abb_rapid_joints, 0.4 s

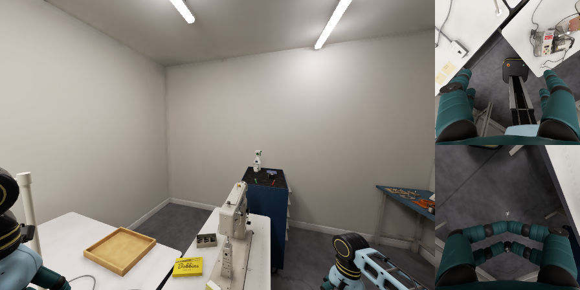R joints -35 61 43 93 67 -95 -24, 311 -595 219, 0 -1 -100, 99 13 -1, 0, tips 19 -6 108, 19 6 108, -19 11 108, -19 -11 108. L joints 123 38 -97 98 -62 100 -29, 441 140 494, 0 0 -100, 0 -100 0, 112, tips 19 66 131, 19 -66 131, -19 -66 131, -19 66 131. Torso joints 797. Base. Head -29 7. Camera 139 -39 799, 87 -48 -13, -48 -88 1
T_ROB_R: MoveAbsJ [-34.6,61.4,43.0,92.7,66.7,-95.5,-24.0], vmax, fine, tool0;
T_ROB_R: g_MoveTo 0.0;
T_ROB_R: Set_thumb [18.6,-6.2,107.9];
T_ROB_R: Set_index [18.6,5.6,107.9];
T_ROB_R: Set_middle [-18.6,11.1,107.8];
T_ROB_R: Set_ring [-18.6,-11.2,107.8];
T_ROB_L: MoveAbsJ [123.2,37.9,-96.8,97.6,-62.3,100.1,-29.4], vmax, fine, tool0;
T_ROB_L: g_MoveTo 111.7;
T_ROB_L: Set_thumb [18.6,66.1,131.0];
T_ROB_L: Set_index [18.6,-66.1,131.0];
T_ROB_L: Set_middle [-18.6,-66.1,131.0];
T_ROB_L: Set_ring [-18.6,66.1,131.0];
Set_torso [797.4];
Set_base [0.0,0.0,0.0];
Set_head [-28.6,7.3];

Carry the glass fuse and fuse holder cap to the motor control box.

T_ROB_R: MoveAbsJ [-34.3,61.8,42.5,92.7,66.9,-95.4,-23.6], vmax, fine, tool0;
T_ROB_R: Set_thumb [18.6,0.8,102.8];
T_ROB_R: Set_index [18.6,-6.4,96.9];
T_ROB_R: Set_middle [-18.6,-2.9,96.0];
T_ROB_R: Set_ring [-18.6,2.8,95.9];
T_ROB_L: MoveAbsJ [123.0,38.0,-97.0,97.1,-62.5,100.1,-29.9], vmax, fine, tool0;
Set_base [0.3,1.4,0.0];
